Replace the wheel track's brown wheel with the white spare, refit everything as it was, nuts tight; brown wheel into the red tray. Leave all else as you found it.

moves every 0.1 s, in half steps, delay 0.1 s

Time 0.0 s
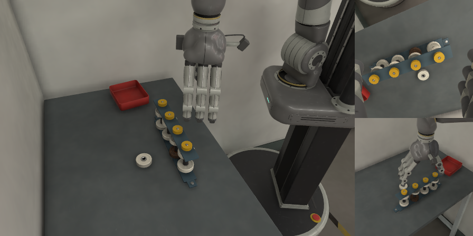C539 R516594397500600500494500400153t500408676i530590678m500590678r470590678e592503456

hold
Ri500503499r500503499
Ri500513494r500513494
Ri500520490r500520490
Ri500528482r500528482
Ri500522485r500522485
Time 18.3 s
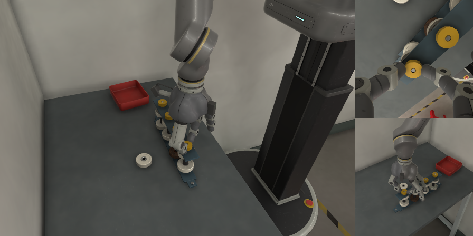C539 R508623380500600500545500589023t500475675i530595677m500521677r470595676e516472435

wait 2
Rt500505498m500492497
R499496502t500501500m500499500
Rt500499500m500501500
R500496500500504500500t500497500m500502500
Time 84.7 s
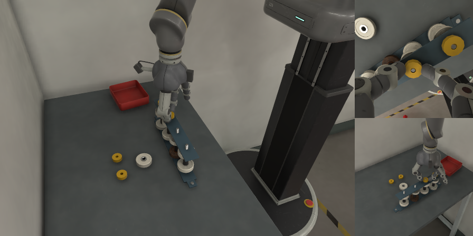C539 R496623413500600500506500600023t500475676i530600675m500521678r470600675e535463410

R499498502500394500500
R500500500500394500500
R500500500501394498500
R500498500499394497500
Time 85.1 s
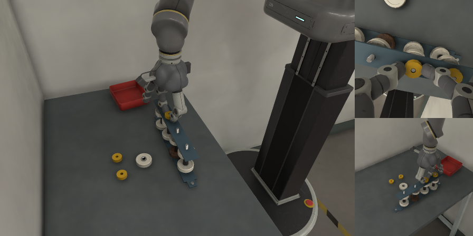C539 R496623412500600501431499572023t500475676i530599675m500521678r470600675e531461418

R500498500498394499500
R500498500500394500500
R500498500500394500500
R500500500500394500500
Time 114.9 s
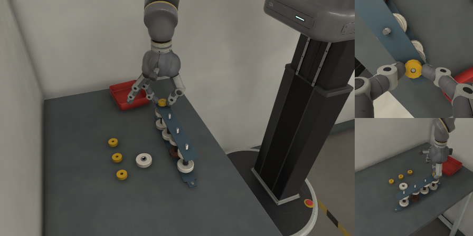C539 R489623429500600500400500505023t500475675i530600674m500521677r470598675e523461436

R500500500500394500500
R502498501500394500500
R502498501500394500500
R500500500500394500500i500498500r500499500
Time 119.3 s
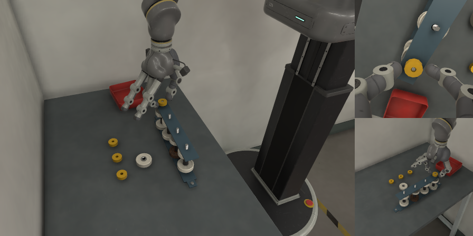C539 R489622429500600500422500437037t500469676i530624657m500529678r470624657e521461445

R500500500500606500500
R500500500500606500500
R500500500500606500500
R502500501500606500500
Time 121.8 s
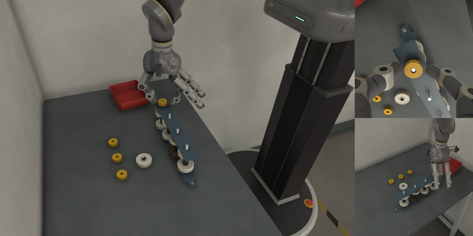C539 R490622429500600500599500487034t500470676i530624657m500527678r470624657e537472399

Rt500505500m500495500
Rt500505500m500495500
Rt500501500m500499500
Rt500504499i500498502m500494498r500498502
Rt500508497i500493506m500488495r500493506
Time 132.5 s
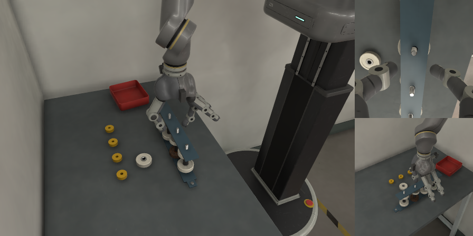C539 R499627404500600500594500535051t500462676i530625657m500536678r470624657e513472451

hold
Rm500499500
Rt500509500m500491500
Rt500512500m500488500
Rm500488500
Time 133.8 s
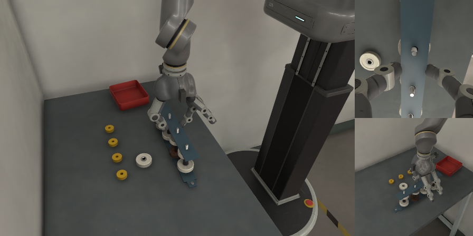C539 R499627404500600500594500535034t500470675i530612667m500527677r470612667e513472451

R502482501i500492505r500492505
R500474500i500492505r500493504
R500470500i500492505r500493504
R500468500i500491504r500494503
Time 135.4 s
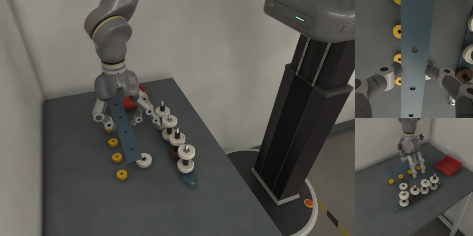C539 R458627399501600500594499535034t500470675i530595676m500527677r470596676e504492455

R469582496
R485576497
R496558499
R500538500e494534501
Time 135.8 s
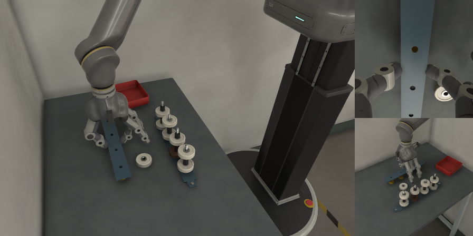C539 R453643398501600500594499535034t500470675i530595676m500527677r470596676e502506451

R502524501e497522505
R500512500e498510499
R501504498e499502497
Re499500497
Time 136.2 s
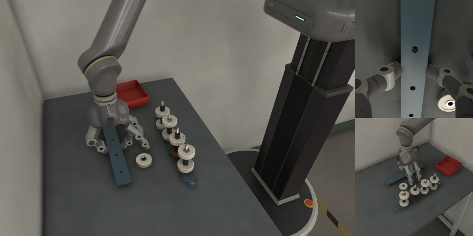C539 R453646398500600500594500535034t500470675i530595676m500527677r470596676e501509451

hold
Rt500522492m500466486r500498500
Rt500511497m500483495r500499500
R500500500t500499500m500500501r500501500
Rt500498500m500501500
R500500500t500497500m500502500r500501500
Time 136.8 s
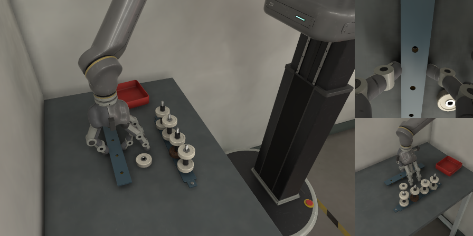C539 R454646398500600500594500535037t500469676i530595676m500529678r470597676e501509451

Rt500497500m500503499
R500496500t500494500i500510495m500507500r500509495
R500484500t500494500i500517491r500516491
R500468500t500496500i500517491r500521487
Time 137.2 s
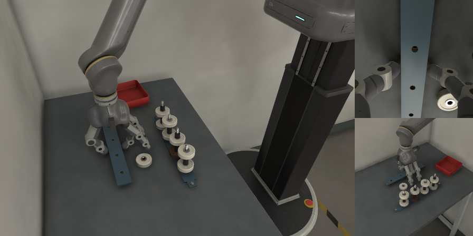C539 R454645398500600500594500535048t500464676i530602672m500534678r470603672e501508451

R504444501i500516490r500518487
R514420500i500514489
R530406499i500511491r500508493
R549408499i500508494
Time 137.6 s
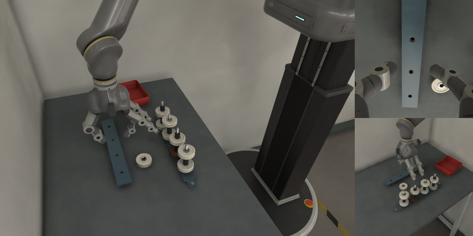C539 R457629398499600500594501535051t500462676i530620660m500536678r470621660e504493454

R569422498
R584440497r500502498
R596458497e530436508
R603472497
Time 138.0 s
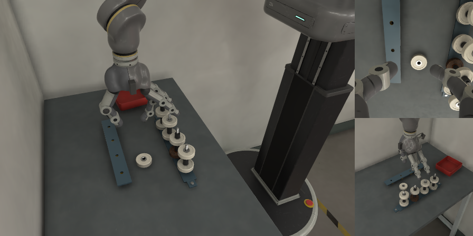C539 R472616397499600500594501535051t500462676i530624657m500536678r470624657e509478456

R606486497
R605498494
R593522495
R569548498
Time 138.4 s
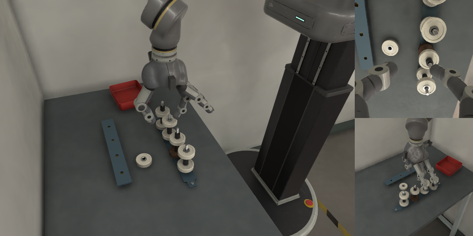C539 R497615396499600500594501535051t500462676i530624657m500536678r470625657e516466452

R539558500
R516552498
R503532499
R500512500
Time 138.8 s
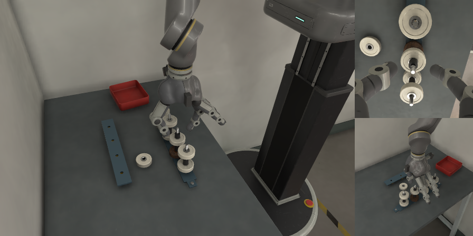C539 R503626396500600500594500535051t500462676i530624657m500536678r470625657e514472446

hold
hold
R500500500t500505500m500495500
R500502500t500512500m500488500
Rm500488500
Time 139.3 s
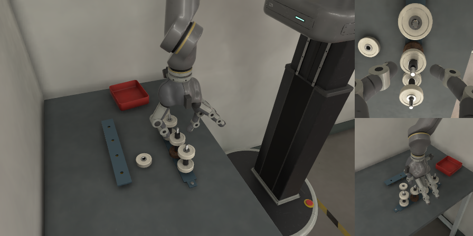C539 R502626396500600500594500535047t500464676i530624657m500534678r470625657e513472446

R500504500t500504500m500497500
R500504500t500506498i500498502m500490497r500498503
R500504500t500503500i500500499m500497500r500500501
Rt500506499i500499501m500491498r500499502
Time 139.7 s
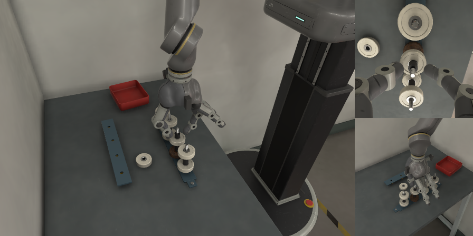C539 R502627396500600500594500535028t500473675i530624658m500523677r470624657e513473446

R500504500t500513496i500496503m500482493r500494505
R500504500t500501500i500503498m500498500r500500499
R500504500t500508498i500501499m500489497r500498502
R500504500t500496502i500505496m500509504r500504496
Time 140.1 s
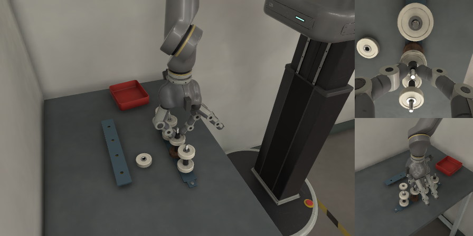C539 R502627396500600500594500535011t500480674i530619662m500514674r470620661e513473445

Rt500496503i500505496m500510504
R500504500t500494503m500511504
Rt500497501i500502498m500505501
Rt500499500i500502498m500501500r500503497
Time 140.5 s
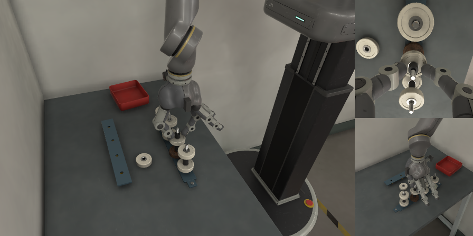C539 R502628396500600500594500535024t500476676i530623658m500523679r470620661e513474445

Rm500499500r500503497
Rt500505500i500502498m500495500r500506495
Rt500506500m500494500
Rm500494500
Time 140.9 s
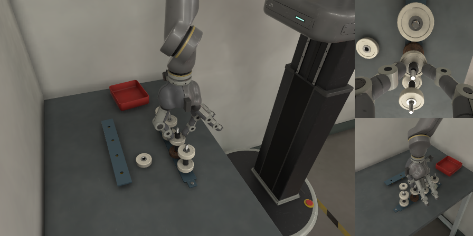C539 R502628396500600500594500535020t500478676i530622659m500520679r470622660e513474445

Rm500494500
Rt500502499m500498499
Rt500506498i500502498m500494497r500499501
Rt500509496i500498502m500489495r500495504
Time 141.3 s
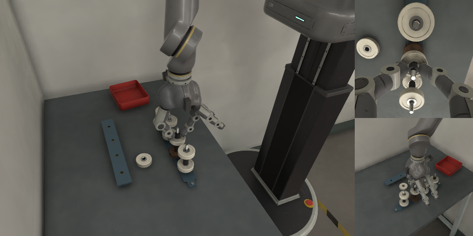C539 R502628396500600500594500535015t500479677i530622660m500516678r470625657e513474445

Rt500511495i500494505m500486494r500491508
R502500501t500511496i500491507m500487495r500492507
Ri500491506r500492506
R502496501i500494504r500492506
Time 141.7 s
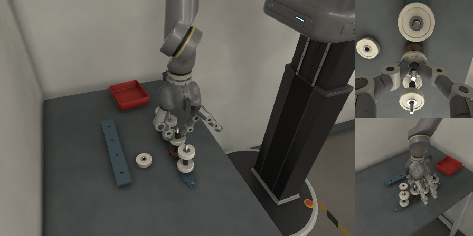C539 R502628396500600500594500535013t500479676i530611668m500515677r470616665e513474445

R502484501i500498502r500493505
R502470501i500501499
R502456501
R498448499i500499500m500487495r500501499e513470528
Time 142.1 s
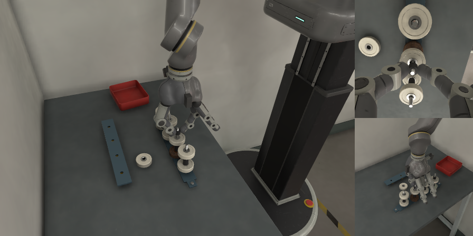C539 R502622396500600500594500535011t500481676i530607670m500515677r470606671e515469447

R499444494501504498500i500496502
R495444489501508498500i500494503
R491466470500518500500i500494503
R488494451500530500500i500494503
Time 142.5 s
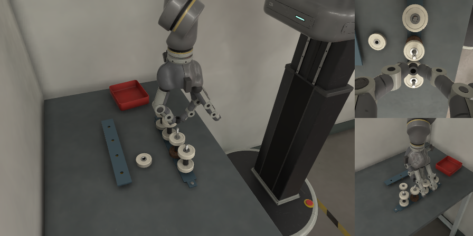C539 R501611393500600500596500528011t500481676i530602673m500515677r470603673e518464450

R483526436500540500500i500494503
R480548426500546500500
R481556424500548500500
R481558424500548500500i500497501
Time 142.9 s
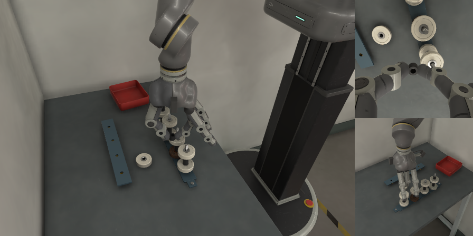C539 R497620378501600501600499495011t500481676i530597676m500515677r470603673e514474437

R482562427499546502500
R483566433499542502500
R486572445499534502500
R490576464499522502500
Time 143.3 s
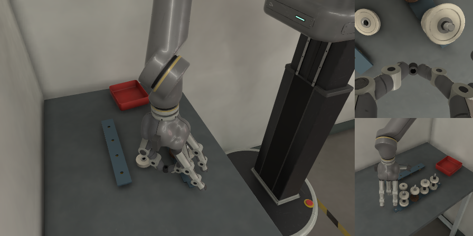C539 R494635363501600501593499463011t500481676i530594676m500515677r470603673e512490422

R495566482499512502500
R498548496
R500532500
R500520500
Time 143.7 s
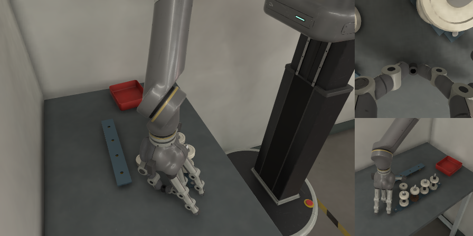C539 R493646360501600501591500458011t500481676i530594676m500515677r470603673e512499418

R500510500
hold
hold
R500504500t500505499m500493498r500503499
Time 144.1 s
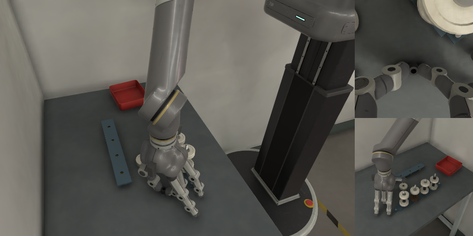C539 R493647361500600501591500458011t500482675i530594676m500515677r470603673e512500417

R500502500t500499500m500499500r500501500
Rt500498500m500501500
R500502500t500497500m500502500
R500500500t500496500m500504499
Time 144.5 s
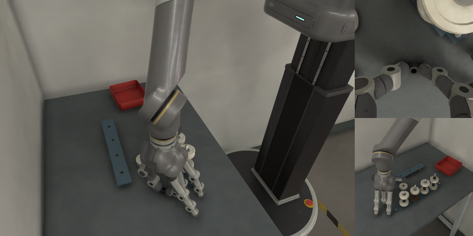C539 R493647360500600500591500458014t500480675i530594676m500517678r470603674e512500417

R499496502t500491501i500509496m500509500r500506496
R499482502t500480500i500519490m500518500r500508495
R502464501t500480500i500520488m500519500r500515489
R502440504500496500500t500485500i500516489m500514500r500511492e503452524
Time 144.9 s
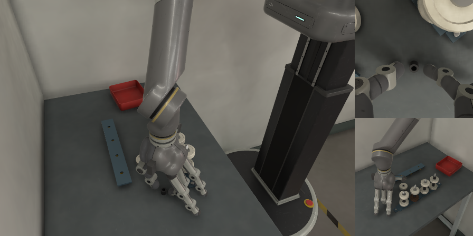C539 R493643361500600500591500458044t500465676i530610669m500532678r470608670e512496418

R502420511500492500500t500493500i500513490r500515489e504440534
R505410525500486500500i500510492r500513490
R509412537500478500500
R514422555501466498500i500504497
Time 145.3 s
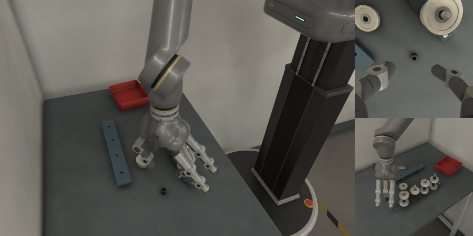C539 R494624365499600500595500469057t500459676i530623659m500539678r470622660e514480427

R518436570501456498500r500503497
R521454584501448498500
R523472591501444498500
R523494591501444498500
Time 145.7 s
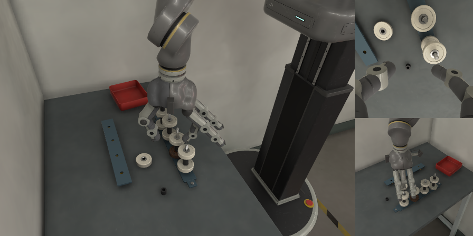C539 R499614383500600500600500507057t500459676i530625657m500539678r470624657e517467443

R522516582501450498500
R515546556501466498500
R507568529500482500500
R502570508500492500500
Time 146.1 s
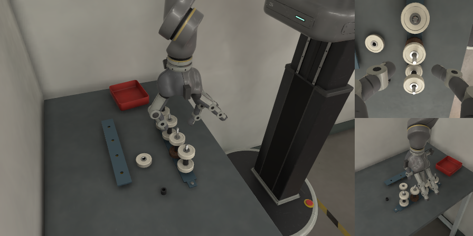C539 R502622396500600500594500534057t500459676i530625657m500539678r470625657e514470448

R499556502
R500536500e486530488
R502522501
hold
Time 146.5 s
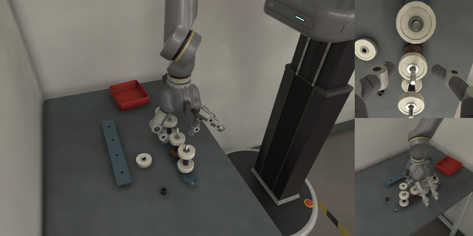C539 R502632396500600500594500535057t500459676i530625657m500539678r470625657e511477445

R500502500
R500500500
hold
Rt500504500m500496500
Rt500507500m500494500
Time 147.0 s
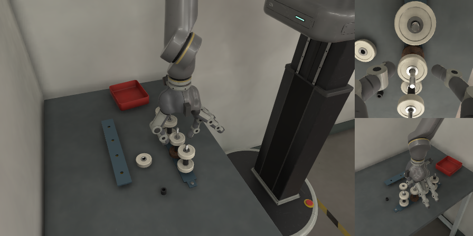C539 R502632396500600500594500535057t500459676i530625657m500539678r470625657e511477444

Rt500504499i500499501m500494499r500498502
Rt500503500i500499500m500498500r500501500
Rt500500501i500499500m500496500
Rt500499500i500501499
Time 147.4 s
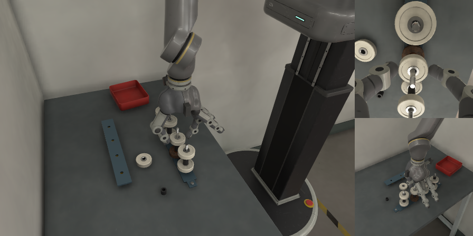C539 R502632396500600500594500535047t500463676i530623658m500533677r470625656e511477444

hold
Rt500505499i500500501m500496499r500499500
Rt500512498i500493506m500488497r500496503
Rt500518496m500479494r500493506
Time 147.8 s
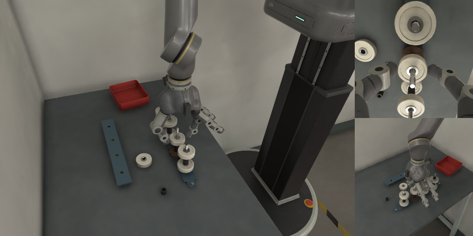C539 R502632396500600500594500535044t500464676i530624658m500531677r470621661e511477444

Ri500490508m500478493r500493506
Rt500516496i500493505m500477493r500494504
R500496500i500496503r500494504
R500482500i500498501m500477493
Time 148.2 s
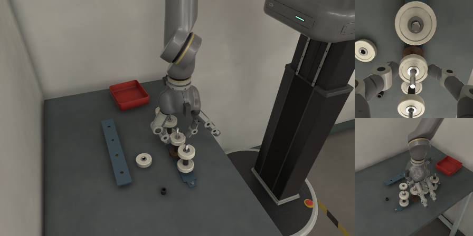C539 R502632396500600500594500535042t500466676i530608670m500531677r470611668e511477445

R500466500r500493505
R502452501
R502444501
R501440498i500504497r500501499
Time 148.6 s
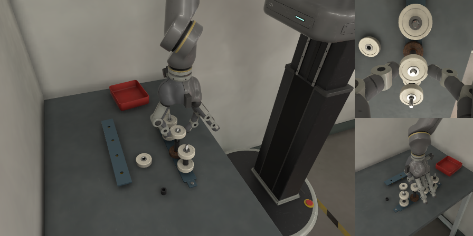C539 R502622396500600500594500535042t500466676i530603673m500531677r470605672e515469448

R500440493
R496446471
R493460447
R490492421
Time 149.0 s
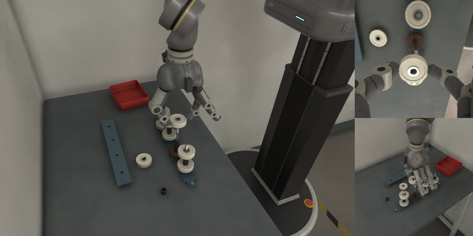C539 R502610390500600500594500535042t500466676i530602674m500531677r470603673e518464449

R490522404
R491536400
R488538400
R489538401
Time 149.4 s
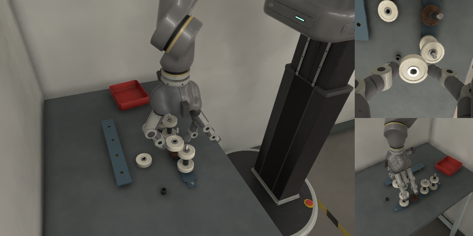C539 R499617368501600500594499535042t500466676i530602674m500531677r470603673e514475434

R489540401e491568431
R489546406
R489556416
R494576438
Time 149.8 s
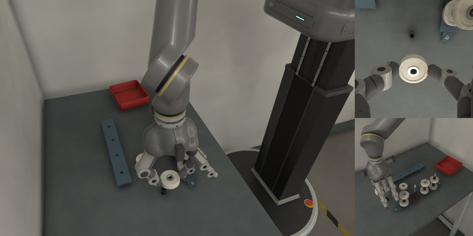C539 R497627348501600501594499535042t500466676i530602674m500531677r470603673e513492418

R496588463
R497580486
R499560497
R499540502
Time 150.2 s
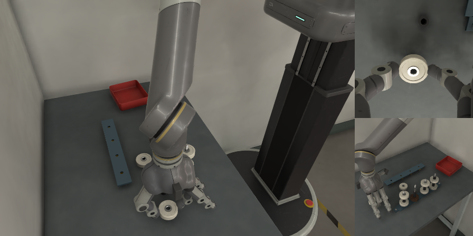C539 R497644343501600500594499535042t500466676i530602674m500531677r470603673e514506411

R499524502
hold
R500504500
hold
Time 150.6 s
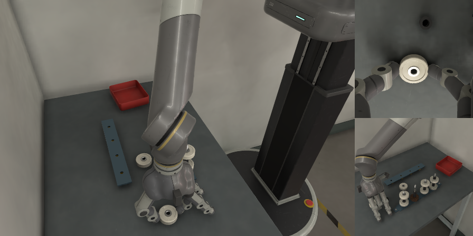C539 R496647343500600500594500535042t500466676i530602674m500531678r470603674e514508411

hold
R500502500t500508498i500503498m500488497r500503498
Rt500501500i500501500m500499500r500501500
Rt500498500m500501500
Rt500497500m500503500
R499500502t500496500m500503500
R499496502t500494500i500507496m500506500r500506496
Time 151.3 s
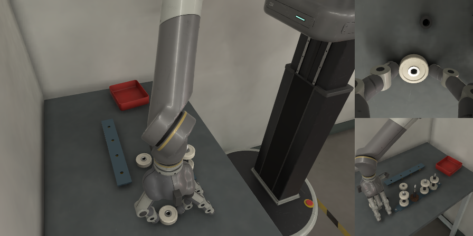C539 R496647343500600500594500535047t500464676i530602674m500534678r470603673e514508411

R499482502t500493500i500513491m500507500r500513491
R502464501t500496500i500511492m500505500r500513491
R502440504i500510493m500502500r500512491
R500422510i500511491r500510491e498440528
